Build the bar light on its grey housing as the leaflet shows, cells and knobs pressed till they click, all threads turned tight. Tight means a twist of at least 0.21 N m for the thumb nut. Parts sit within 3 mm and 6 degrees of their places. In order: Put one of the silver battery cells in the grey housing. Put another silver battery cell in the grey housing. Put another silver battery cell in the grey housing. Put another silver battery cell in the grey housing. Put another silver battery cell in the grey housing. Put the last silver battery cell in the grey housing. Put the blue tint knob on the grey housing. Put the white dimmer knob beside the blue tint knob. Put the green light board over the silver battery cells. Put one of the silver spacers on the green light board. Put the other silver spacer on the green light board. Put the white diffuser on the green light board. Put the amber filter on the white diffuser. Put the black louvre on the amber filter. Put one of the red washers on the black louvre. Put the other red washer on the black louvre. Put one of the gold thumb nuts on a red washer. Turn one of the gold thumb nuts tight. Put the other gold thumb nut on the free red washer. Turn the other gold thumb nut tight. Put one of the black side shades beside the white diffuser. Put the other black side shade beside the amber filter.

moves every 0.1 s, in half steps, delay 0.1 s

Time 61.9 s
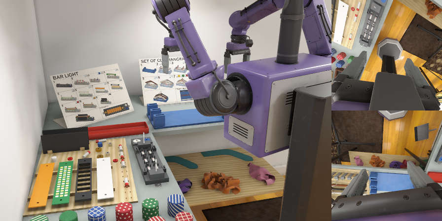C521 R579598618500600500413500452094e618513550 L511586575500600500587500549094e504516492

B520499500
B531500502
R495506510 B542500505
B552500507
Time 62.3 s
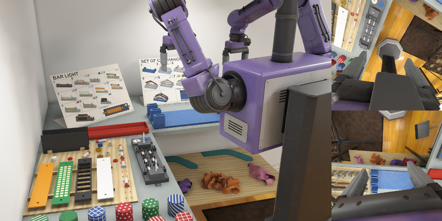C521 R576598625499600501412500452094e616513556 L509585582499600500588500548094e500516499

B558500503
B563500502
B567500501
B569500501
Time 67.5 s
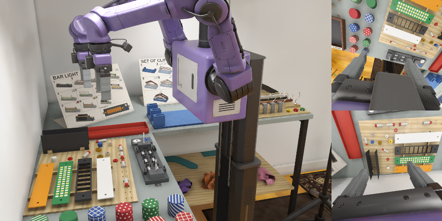C521 R420598577500600500532500405094e494513604 L451586503500600500468500595094e531516481

hold
hold
hold
hold
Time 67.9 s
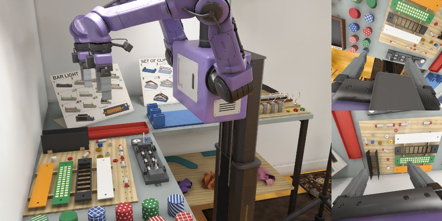C521 R420598577500600500532500405094e494513604 L451586503500600500468500595094e531516481

hold
R502502500500498500460 L504500498
R510520505500488500460 L515506483
R517544511500474500460 L532514464
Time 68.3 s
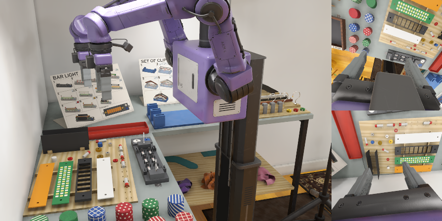C521 R420599578500600500534500406054e494513604 L452586503500600500468500595094e531516480

R529574518500458500472 L553522439e553508451
R539596520500444500500 L571528420e567526420
R545610522500436500500 L581532408e574552390
R549616525500432500500 L583536404e579576374
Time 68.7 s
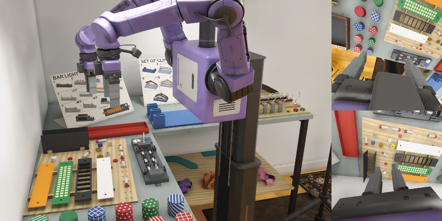C521 R425611580500600500555500416026e492512606 L460589493499600500468500595094e538517474

R549620525500432500500 L583536402e583600374
R547620527500430502500 L584536400e585618382
R547620527500430502500 L586536401e586638395
R549618527500430502500 L585536403e583656408
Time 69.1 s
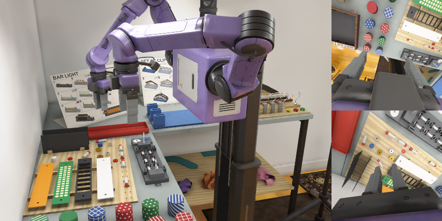C521 R433631585500600500583500444026e486514610 L474595477499600500468499595094e552532453

R549618527500430500500 L585536403e578674426
R549618527500432500500 L586538401e571686448
R547618527500432500500 L586538401
R545614526500434500500 L583538402e557678491
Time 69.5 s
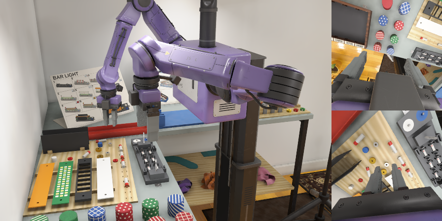C521 R442653590500600500599500486026e471523609 L490602458499600501468499595094e569569438

R539598524500442500500 L575534410
R531578520500454500500 L569530420
R519548513500472502500 L549518443498498496500
R512522507500486502500 L528510469
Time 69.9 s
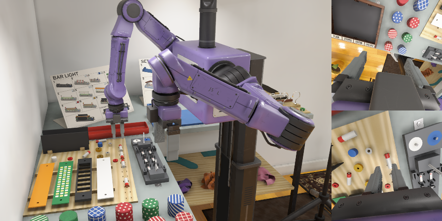C521 R447667593501600500599499514026e464530606 L500607446499600501468499595094e575587439

R504506502
hold
hold
hold
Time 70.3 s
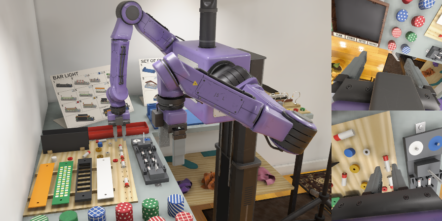C521 R448669593500600500598500518026e463532605 L503608444500600500468500595094e577590440

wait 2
R496500500 L498498500
hold
R496500500
hold
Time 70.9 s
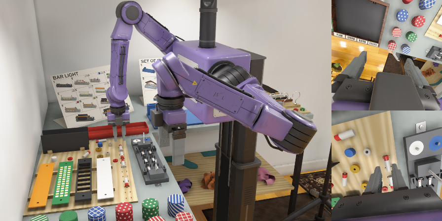C521 R447669593500600500598500517026e463532605 L502607444500600500468500595094e577590440

hold
hold
R502518498500498500500
R504536498
R504550498500496498500
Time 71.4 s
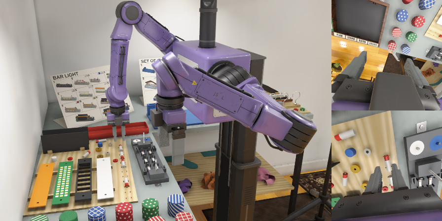C521 R447669593500600500598500518026e463532604 L502607444500600500468500595094e577590440

R502552498 L498500500
R500544500
R502532500
hold
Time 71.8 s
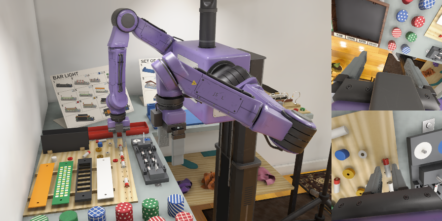C521 R448677593501600500598499519026e458540601 L502607444500600500468500595094e577590440

R500506500
hold
hold
hold
R500500500500500500474
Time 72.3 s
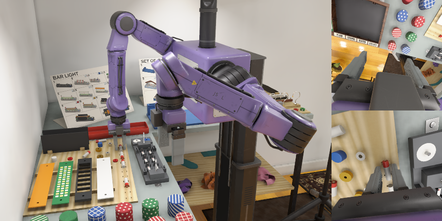C521 R448680593501600500598499519026e457542600 L502607444500600500468500595094e577590440

hold
R500500500
hold
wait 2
Re496500504
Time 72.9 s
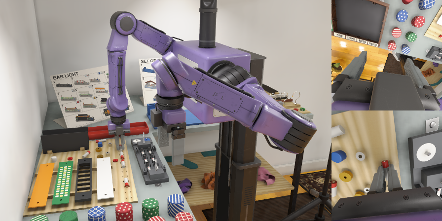C521 R448680593501600500598499519013e457542600 L502607444500600500468500595094e577590440

Re494500508
Re493500512
Re493500514
Re493502518
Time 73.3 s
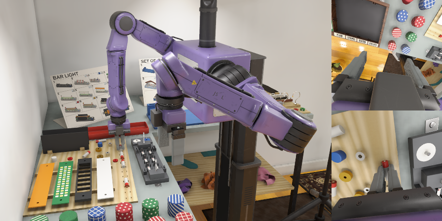C521 R448680593501600500598499519013e456542601 L502607444500600500468500595094e577589440

Re491502524
Re488504529
Re484506541
R500500502500500502500e479510557
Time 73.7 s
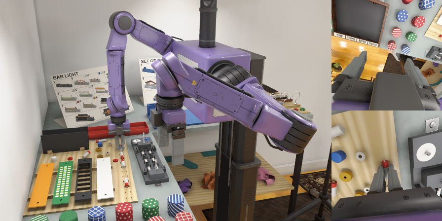C521 R448680593501600500598499519013e455542604 L502607444500600500468500595094e577589440

Re474516579
R498494502e478514581
R498484500e490500564
R504470496
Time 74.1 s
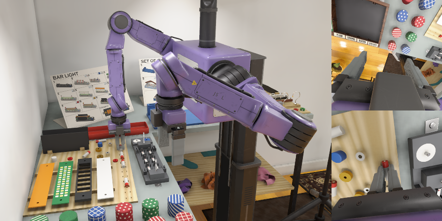C521 R448679593500600500598500519013e451544615 L502607444500600500468500595094e577589440

R517456489
R537450474
R560452461500498500500
R579462450500496500500e537458440
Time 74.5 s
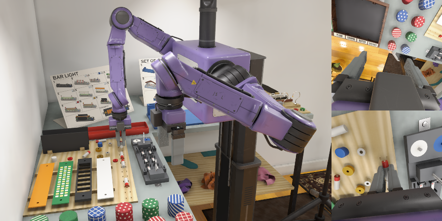C521 R450673591500600500598500519013e454539620 L502607444500600500468500595094e577589440

R593472443500494500500e543466418
R595486441e545476408
R589498445500496500500e547488402
R572514458500496498500e530506420
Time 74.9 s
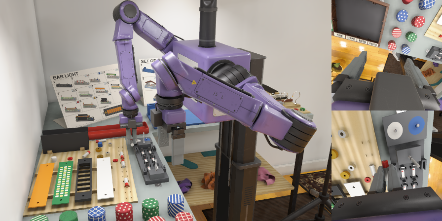C521 R464668582499600500598501522013e461533607 L502607444500600500468500595094e577589440

R552526471e507522442
R531528484e494528466
R514520493498500500500e493520484
Re496508496
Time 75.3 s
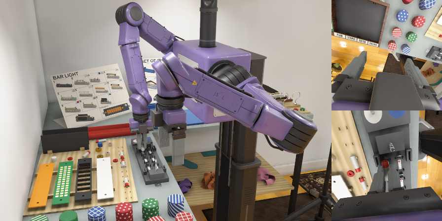C521 R475671576500600500597500523013e464536595 L502607444500600500468500595094e577589440

hold
hold
hold
hold
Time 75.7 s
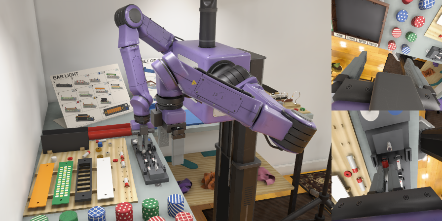C521 R475672576500600500597500523013e464536595 L502607444500600500468500595094e577589440

R500504500
R500506500500498498500
R500510500
R500512500
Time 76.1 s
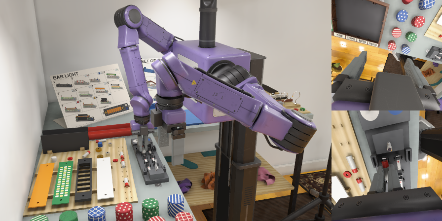C521 R475673576500600500597500524013e463537595 L502607444500600500468500595094e577589440

R500514500500500500500
R498514500
R498514502
R498516502
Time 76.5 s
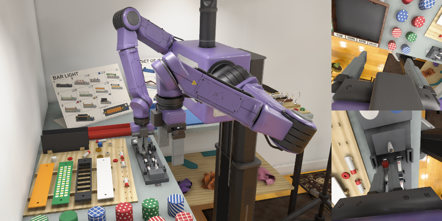C521 R475675576500600500597500524013e462539595 L502607444500600500468500595094e577589440

R498518502
R498514502
hold
R498506502
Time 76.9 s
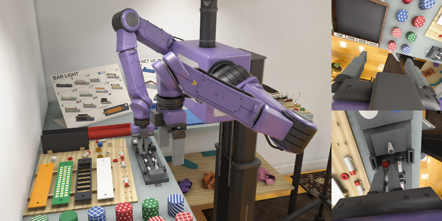C521 R475676576500600500597500524013e461540595 L502607444500600500468500595094e577589440

R498500502
hold
hold
hold
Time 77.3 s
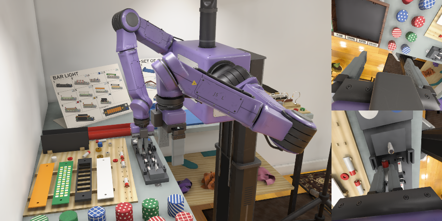C521 R475676576500600500597500524013e461540595 L502607444500600500468500595094e577590440

hold
R498500502500500500510
R498500502500500500505
hold
hold
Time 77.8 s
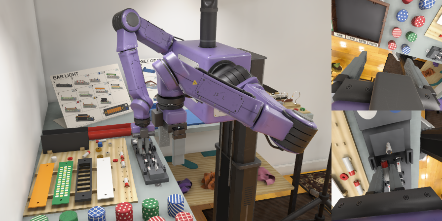C521 R475676576501600500597499524017e461540595 L503607444500600500468500595094e577589440

R494492500
R494478500
R490464497
R481448489500500504500
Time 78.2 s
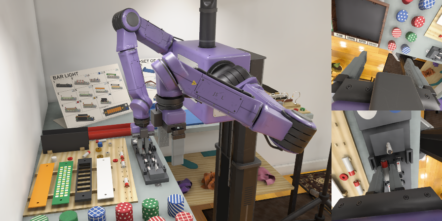C521 R475675576502600500597498523016e462539594 L502607444500600500468500595094e577590440

R463442472500502506500
R439448451500504508500
R429478438502506502500
R416498429502506500500
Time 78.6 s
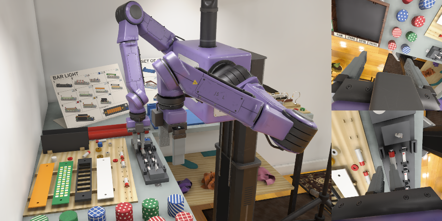C521 R468667569500600500598500521018e461535602 L503607444500600500468500595094e577589440

R418508431502506500500
R431508440500506500500
R452506457
R475502477
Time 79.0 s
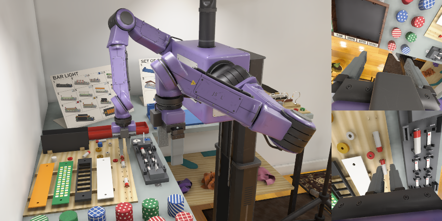C521 R456668560500600501598500518018e456541604 L502607444500600500468500595094e577589440

hold
hold
hold
hold
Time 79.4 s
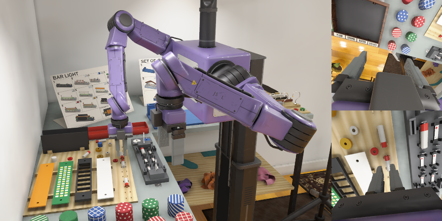C521 R454669558500600500598500518018e455543604 L502607444500600500468500595094e577589440

R504512498500500500508e494512496
R506526498
R506546498
R502556500
R500552498
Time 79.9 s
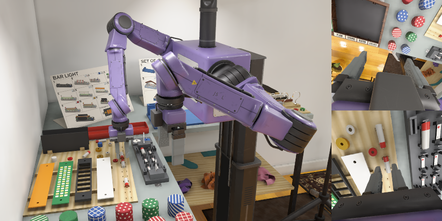C521 R455672558500600500598500518026e454546602 L502607444500600500468500595094e577589440

R500536498
R500520500
hold
hold
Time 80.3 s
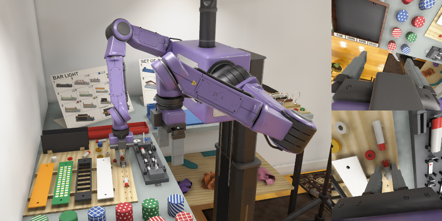C521 R455679557500600500598500518026e453550598 L502607444500600500468500595094e577589440

hold
R500500500500500500474
hold
hold
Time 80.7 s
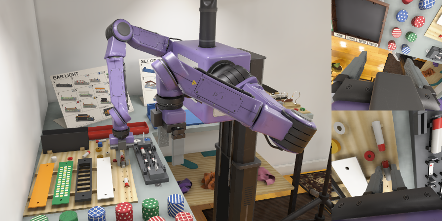C521 R455680558500600500598500518013e453551597 L502607444500600500468500595094e577589440

hold
R500498500
R500490500
R502480500
R510466501
R522458503
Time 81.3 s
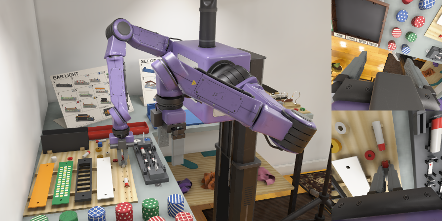C521 R455678558500600500598500518013e453550598 L502607444500600500468500595094e577589440

R544462504500498500500
R568472508500496500500e533460480
R588486507500494500500e546464456
R598494507500492500500e557468441
